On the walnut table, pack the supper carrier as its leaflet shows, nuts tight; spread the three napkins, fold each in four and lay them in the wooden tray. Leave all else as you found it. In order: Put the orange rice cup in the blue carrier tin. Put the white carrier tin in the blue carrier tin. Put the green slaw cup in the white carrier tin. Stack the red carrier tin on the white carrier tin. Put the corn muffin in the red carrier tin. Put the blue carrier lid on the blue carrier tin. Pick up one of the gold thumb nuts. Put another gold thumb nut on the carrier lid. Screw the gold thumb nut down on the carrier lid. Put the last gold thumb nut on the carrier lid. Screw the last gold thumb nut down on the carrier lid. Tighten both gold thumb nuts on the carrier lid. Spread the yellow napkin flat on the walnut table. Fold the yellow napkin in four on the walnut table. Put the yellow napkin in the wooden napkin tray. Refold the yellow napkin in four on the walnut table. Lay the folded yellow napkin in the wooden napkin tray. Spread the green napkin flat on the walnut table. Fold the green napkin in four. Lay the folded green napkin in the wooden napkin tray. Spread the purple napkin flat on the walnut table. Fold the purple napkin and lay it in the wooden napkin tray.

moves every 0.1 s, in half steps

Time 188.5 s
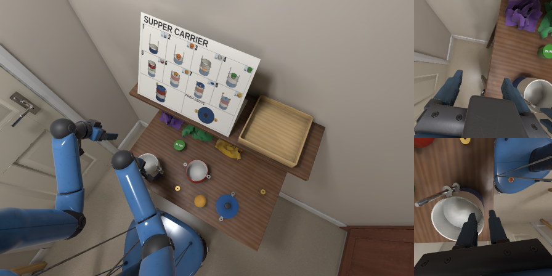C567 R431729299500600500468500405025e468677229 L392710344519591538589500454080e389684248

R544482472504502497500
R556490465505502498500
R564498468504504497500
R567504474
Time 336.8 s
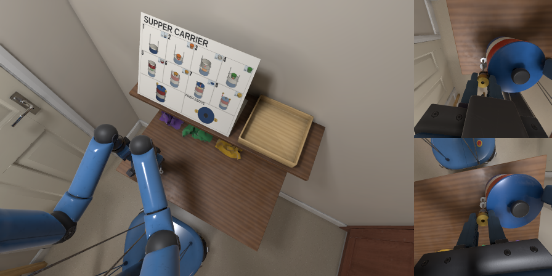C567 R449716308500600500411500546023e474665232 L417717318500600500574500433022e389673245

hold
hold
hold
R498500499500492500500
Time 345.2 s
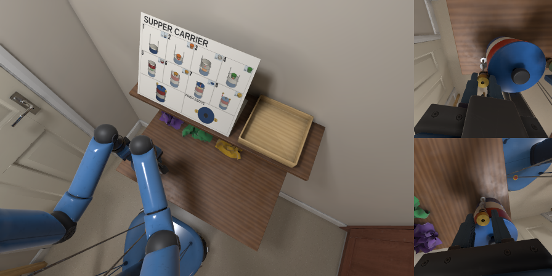C567 R449716308499600500458500409034e474665232 L417717318500600500574500433022e389673245

R500500500500400500500
R500500500500400500500
R500500500500402500500
R500500500500402500500
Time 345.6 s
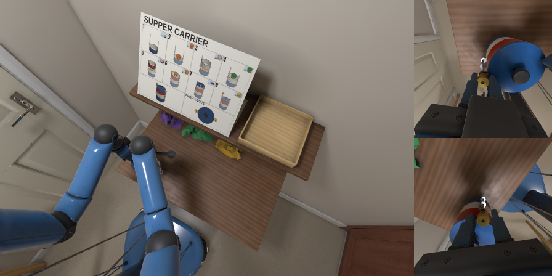C567 R449716308500600500532500405034e474665232 L417717318500600500574500433022e389673245

R500500500500400500500
R500500500500400500500
R500498500502402501500
R500498500502402501500
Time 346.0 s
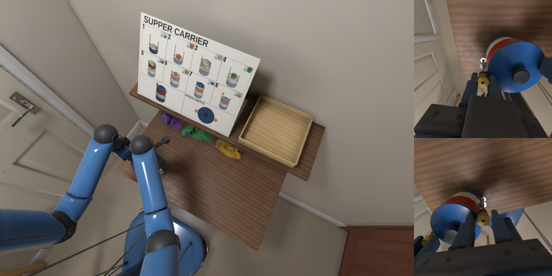C567 R449716308499600500588500453034e474665232 L417717318500600500574500433022e389673245

R500500500500420500500
R500500500500460500500
hold
hold
R501500498500500500493
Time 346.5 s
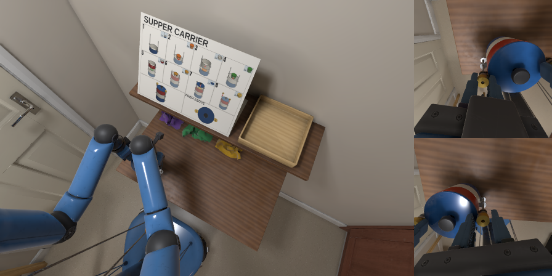C567 R449716308499600500598501479034e474665232 L417717318500600500574500433022e389673245

hold
hold
hold
R498500499500500500493
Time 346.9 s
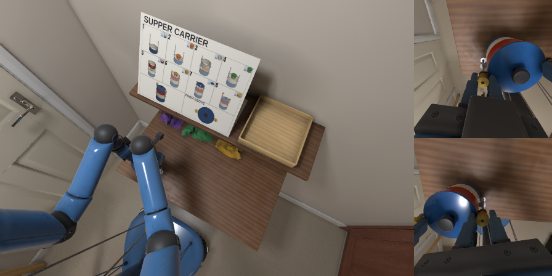C567 R449716308499600500598501479022e474665232 L417717318500600500574500433022e389673245

hold
R500500500500500500493
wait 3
R500500500500500500490
R500500500500506500500
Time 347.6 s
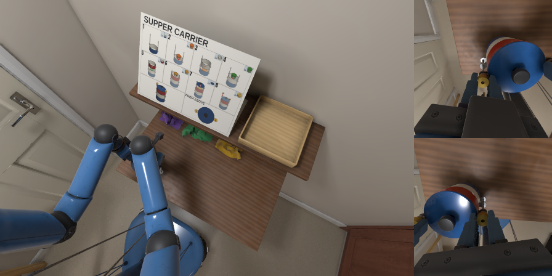C567 R449716308499600500598501479021e474665232 L417717318500600500574500433022e389673245

R500500500500538500500
R500500500500572500500
R500500500500586500500
R500500500500588500500
